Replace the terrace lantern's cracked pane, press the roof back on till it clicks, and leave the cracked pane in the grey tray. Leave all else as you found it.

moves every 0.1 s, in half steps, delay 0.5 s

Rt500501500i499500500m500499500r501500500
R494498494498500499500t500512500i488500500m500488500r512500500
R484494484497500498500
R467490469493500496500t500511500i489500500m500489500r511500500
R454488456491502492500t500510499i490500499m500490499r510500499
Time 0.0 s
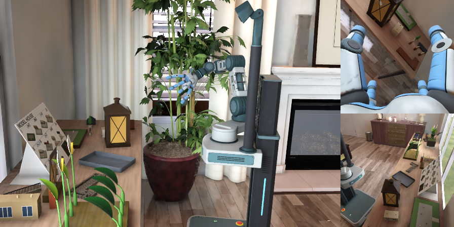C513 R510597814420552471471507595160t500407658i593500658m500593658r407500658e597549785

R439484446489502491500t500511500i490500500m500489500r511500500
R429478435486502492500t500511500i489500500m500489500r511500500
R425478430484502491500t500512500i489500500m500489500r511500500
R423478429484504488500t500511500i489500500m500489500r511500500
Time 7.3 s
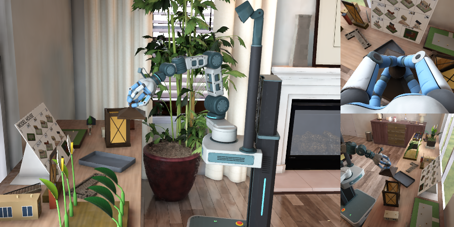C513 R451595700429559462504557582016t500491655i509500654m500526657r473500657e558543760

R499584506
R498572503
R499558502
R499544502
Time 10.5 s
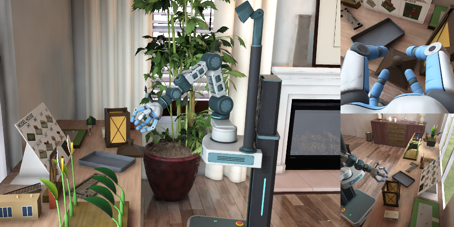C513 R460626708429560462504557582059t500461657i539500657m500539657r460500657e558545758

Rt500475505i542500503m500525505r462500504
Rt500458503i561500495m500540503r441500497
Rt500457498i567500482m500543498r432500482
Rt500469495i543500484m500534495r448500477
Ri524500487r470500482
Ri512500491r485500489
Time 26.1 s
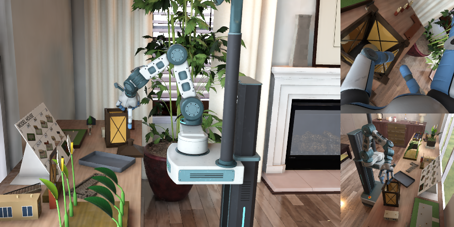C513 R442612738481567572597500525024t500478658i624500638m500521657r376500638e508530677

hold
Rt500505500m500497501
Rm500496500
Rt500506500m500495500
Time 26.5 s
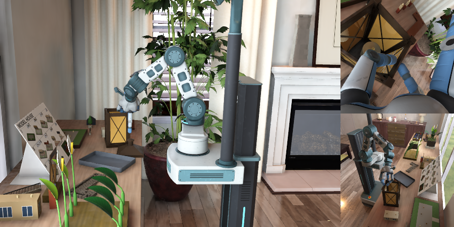C513 R442617738481567572597500525009t500485655i623500639m500513655r377500639e505532677

Rt500505500m500495500
Rt500505500m500495500
Rt500505500m500495500
R500498500t500501499m500499499
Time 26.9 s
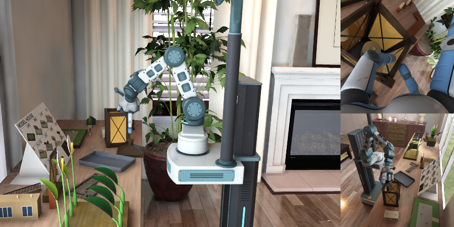C513 R442618738482567572597500525010t500486658i624500638m500515658r376500638e505532677

R500488500t500512493i497500503m500482489r503500503
R502476501t500523484i493500506m500466474r507500506
R502464501t500530477m500457462
R500454500i493500505m500459463r507500505
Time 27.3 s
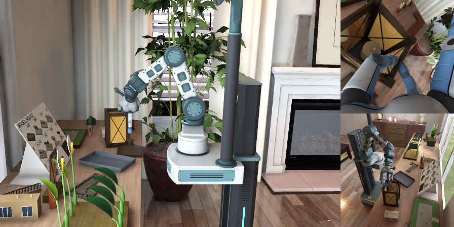C513 R442618738482567572597500525002t500490658i624500638m500511658r376500638e505532677

R500440500i493500505m500459463r507500505
R500432500i493500505r507500505
R500428500t500528479i493500505r507500505
R500428500i493500505r507500505
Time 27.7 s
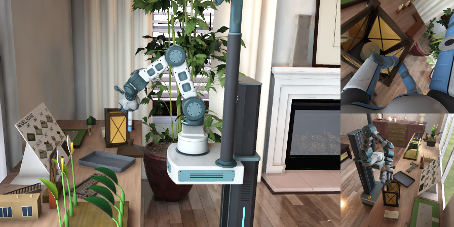C513 R442614738482567572597500525000t500492657i620500642m500509657r380500641e506531677

R500428500i493500504r507500505
R498428499i493500504r507500504
R498428499i493500504r506500503
R500430500i493500504
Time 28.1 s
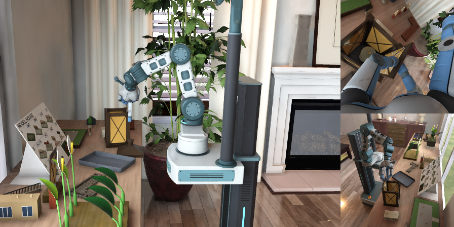C513 R442601738482567571597500525000t500493656i612500647m500509657r388500647e512529677

R500432500i494500503r504500502
R500436500r505500502
R498452499
R500468500
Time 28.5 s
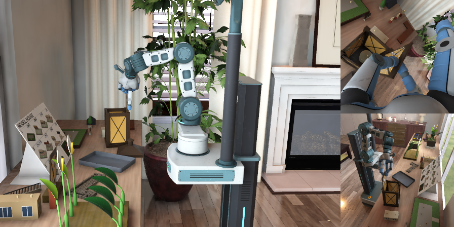C513 R442583738481567571597500525000t500493656i603500653m500509657r397500653e516527677

R499484502
hold
hold
hold
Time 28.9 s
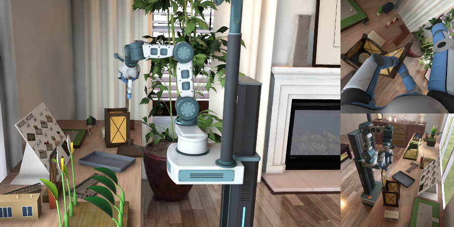C513 R442571738481568571597500525000t500493656i598500656m500509657r401500655e515527677

R490494494503492499500
R481490489504482498500
R470486484505474496500
R462484482505468496500
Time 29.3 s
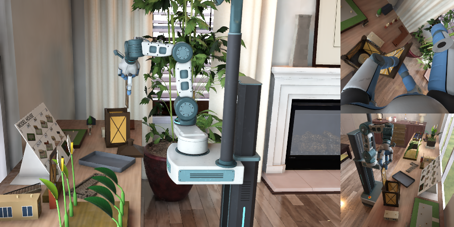C513 R442568738482567572597500525000t500493656i597500656m500509657r403500656e514527677

R455484478503464495500
R458484477503464495500
R460484477505464496500
R461484475505464496500
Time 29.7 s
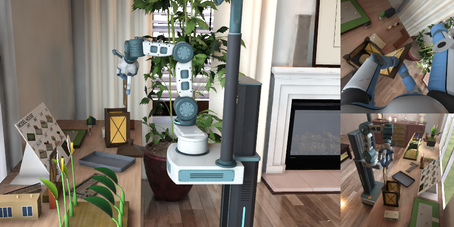C513 R439567736476566571594498533000t500493656i597500656m500509657r403500656e515527677

R466486471505464496500
R470490468505464496500
R477494461506464497500
R481496457505464499500
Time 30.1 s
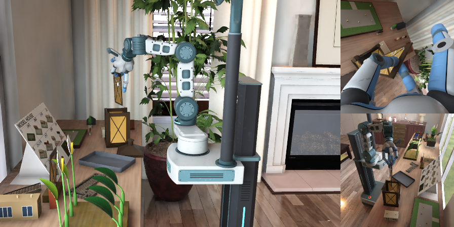C513 R429563732461566565582493556000t500493656i597500656m500509657r403500656e517527677

R484498451505464499500
R487500451505464496500
R487500451506464497500
R487500451505464499500
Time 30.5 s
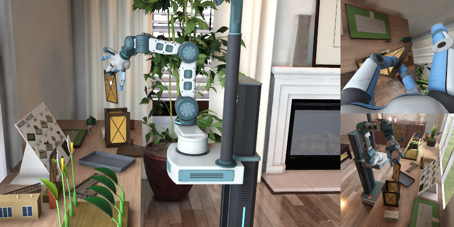C513 R422561725448565555564488576000t500493656i597500656m500509657r403500656e521527677

R488502453505464499500
R490506454505464499500
R492514458507464500500t500527479m500459462
R498522464506464501500
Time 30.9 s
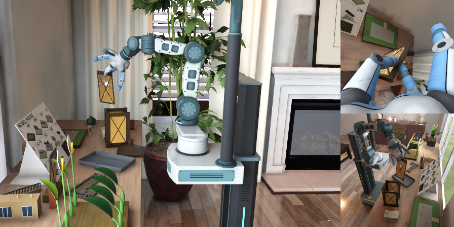C513 R418561714436564543542482589000t500493656i597500656m500509657r403500656e528527678

R503530467505464503500
R507538472505466503500
R511542474507466504500
R510544476508464502500
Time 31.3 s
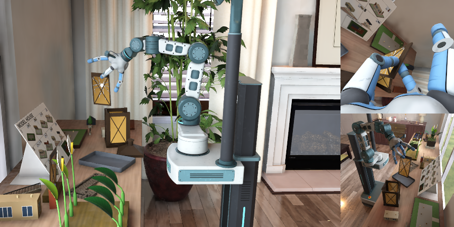C513 R415562703427563527516477596000t500493656i597500656m500509657r403500656e533527678

R510544476506464501500
R508546475505464503500
R506546474507464504500
R509544473507464504500
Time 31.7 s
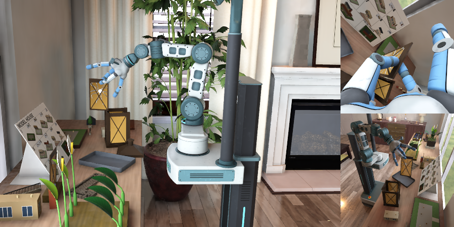C513 R416570695420560509489471595000t500493656i597500656m500508657r403500656e539527676

R509544473505464503500
R508544475505464503500
R506546474508464502500
R506546474508464502500
